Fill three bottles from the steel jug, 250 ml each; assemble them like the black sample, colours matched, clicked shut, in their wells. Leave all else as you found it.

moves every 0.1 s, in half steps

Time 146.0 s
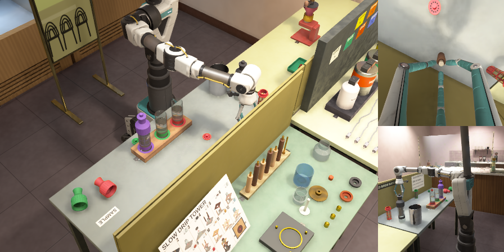C547 R567854587500600500567500574029t500479699i518511699m482510700e485783623

hold
R497510506
R497524506t500503500i498499500m503499500
R497534506t500505500i496498500m504498500
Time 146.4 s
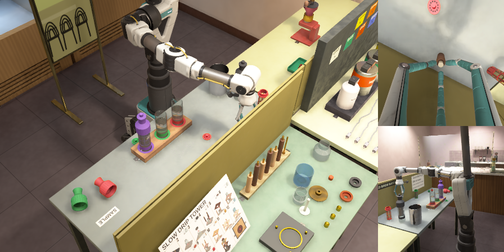C547 R567856587500600500568500574026t500481699i517510699m483510699e485784623

R499532504t500505500m504498500
R499520504t500505500i496498500m504497500
Rt500505500i496498500m504497500
Rt500505500i496497500m504498500
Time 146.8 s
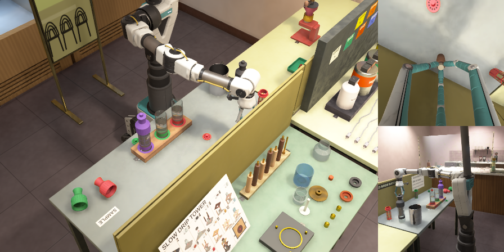C547 R567860587500600500568500574014t500487700i512507699m488507700e485786623

Rt500505500i496497500m505498500
Rt500499500i496497500m500500499
Rt500503498i496497498m505497498
Rt500508497i491495496m510493496
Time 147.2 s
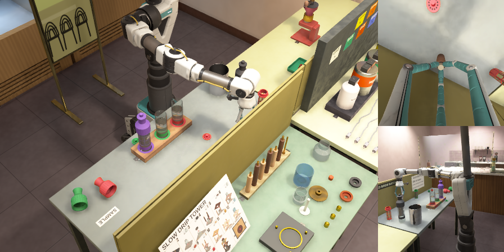C547 R567860587500600500568500574012t500488699i510506699m488507699e485786623

Rt500511496i490495495m513492495
R500484506t500509497i491496496m510494496
R501460510t500508498
R513434527i491495497m510493496
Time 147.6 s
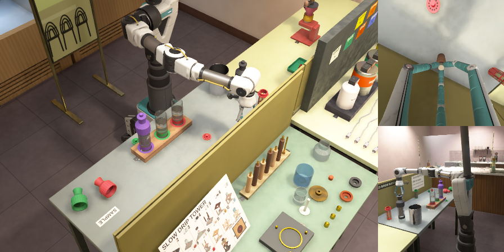C547 R568857587500600500568500574011t500489699i510506699m489507699e485785623

R527420555i491494497
R542418582
R548422596t500508497i490494496
R552426601m511492496
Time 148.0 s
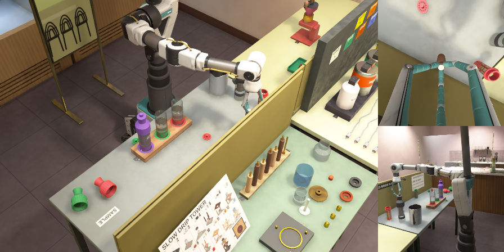C547 R575843600500600500567500574011t500489699i510506699m489507699e488779627

R551428602t500509497
R552430603i489494496
R552430603m511492495
R553434605m512491495
